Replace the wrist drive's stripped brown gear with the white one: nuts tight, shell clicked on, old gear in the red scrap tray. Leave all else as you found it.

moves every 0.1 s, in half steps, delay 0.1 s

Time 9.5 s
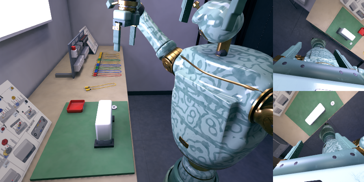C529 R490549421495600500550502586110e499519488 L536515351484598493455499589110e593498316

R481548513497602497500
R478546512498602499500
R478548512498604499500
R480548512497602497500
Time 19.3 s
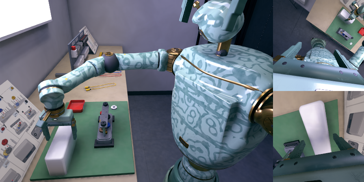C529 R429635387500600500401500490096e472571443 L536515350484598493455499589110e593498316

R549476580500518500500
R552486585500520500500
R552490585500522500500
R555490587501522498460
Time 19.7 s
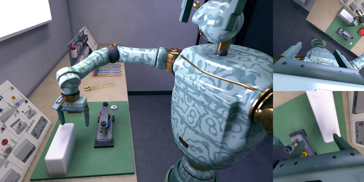C529 R440630405499600499400499504096e472567466 L536515351484598493455499589110e593498316

R555490587501520498460
R555490589501520498460
R555492589501520498478
R553492587500520500500
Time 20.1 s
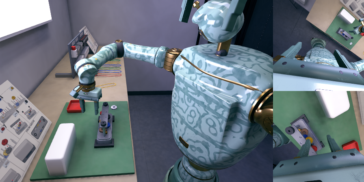C529 R452628424500600500402500520041e478566488 L536515351484598493455499589110e593498316

R552494585500520500500
R550496578501520498500
R539498560501516498500
R526498541501510498500
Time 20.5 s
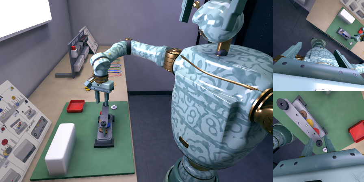C529 R463626441500600499406500534038e490567506 L536515351484598493455499589110e593498316

R514500521
hold
hold
hold
R500498500
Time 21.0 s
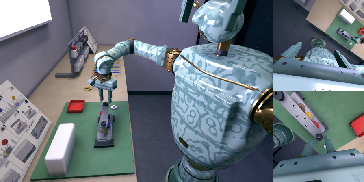C529 R466626445501600500407501536038e495568511 L536515350484598493455499589110e593498316

hold
hold
R500508500500488500500
R500518500500476500500
R500520500500470500500
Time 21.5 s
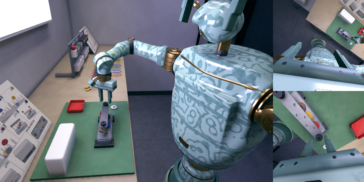C529 R465627445501600500405501530038e494568511 L536515351484598493455499589110e593498316

R500518500501472502500
R502514499501484502500
R502510499
hold
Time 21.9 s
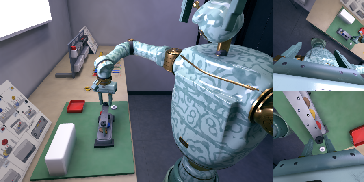C529 R466631445500600500401500515038e494569511 L536515351484598493455499589110e593498316

hold
R500500500500500500478
hold
hold
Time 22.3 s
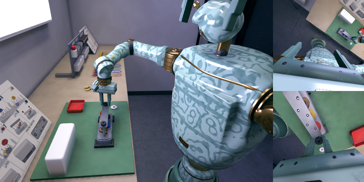C529 R465632445500600500401500515024e494569511 L536515351484598493455499589110e593498316

hold
R504500499500492500500
R504500499500454500500
R502500499500412500500e500490500
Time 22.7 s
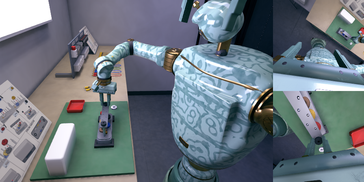C529 R465632445500600500400500508024e494569510 L536515351484598493455499589110e593498316

R502500499502394499500
R502498499500392500500
R502498499500392500500
R502498499500392500500
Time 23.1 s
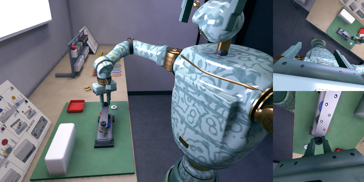C529 R465632445501600500425500434024e494567510 L536515351484598493455499589110e593497316

R502498499501392502500
R502498499501392502500
R501498498502392499500e498490501
R501498498502392499500
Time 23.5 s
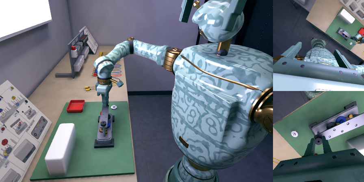C529 R465632445500600500498500400024e494567511 L536515351484598493455499589110e593497316

R501498498501390502500
R501498498501392502500
R501498498500392500500
R501498498502392499500
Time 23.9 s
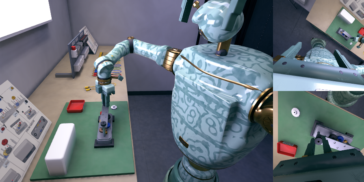C529 R465632445500600500573500432024e494566510 L536515351484598493455499589110e593497316

R503498497502392499500e498492499
R503498495500392500500
R503498495500392500500
R503498497500392500490
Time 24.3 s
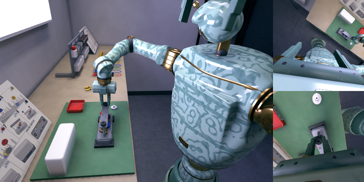C529 R465632445500600500600500508024e494565510 L536515351484598493455499589110e593498316

R503498497500392500500e497490497
R503498497502392499500
R505498496502390499500
R505498496502392499500
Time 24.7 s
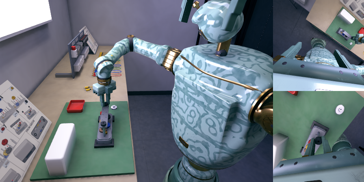C529 R465632445500600500561500579023e494563510 L536515351484598493455499589110e593498316

R505498496502392499500
R505498496502398499512
R506498498502436499500
R502498499
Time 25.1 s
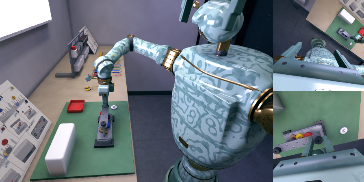C529 R465631445500600499489501599035e494563510 L536515351484598493455499589110e593498316

hold
R500500500502508499500
R500500500500546500500e498494499
R500498500498584501500
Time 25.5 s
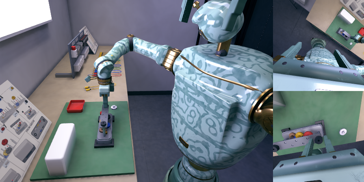C529 R465632445500600500493500600035e494563510 L536515351484598493455499589110e593498316

R502498499498600501500
R502500501499606498500
R500500500499606498500
R500500500498604501500
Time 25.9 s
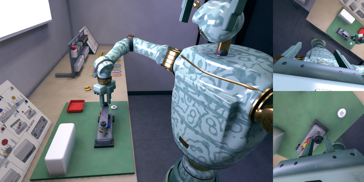C529 R466631445501600500565499576035e494563510 L536515351484598493455499589110e593497316

R502500499498602501500
R502498499498604501500
R500498500500604500500e498498499
R500500500500604500500
